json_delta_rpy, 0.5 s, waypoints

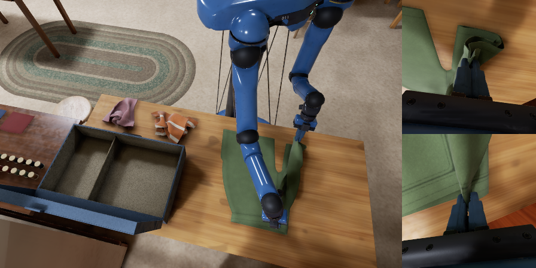R 636 -375 69, 31 16 -94, 65 68 33, 8. L 376 -30 99, 28 -28 -92, 71 70 0, 4. Base. Camera 608 -725 1170, -42 24 -88, 52 85 -1

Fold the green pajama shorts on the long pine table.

{"right": {"position": {"x": -0.1, "y": 0.3, "z": 0.4}, "rotation": {"roll": 0.0, "pitch": -0.1, "yaw": 0.0}, "grip": 0.07}, "left": {"position": {"x": -0.4, "y": 0.4, "z": 0.2}, "grip": 0.06}, "base": {"forward": -61.6, "left": -63.0, "turn_left": 0.0}}
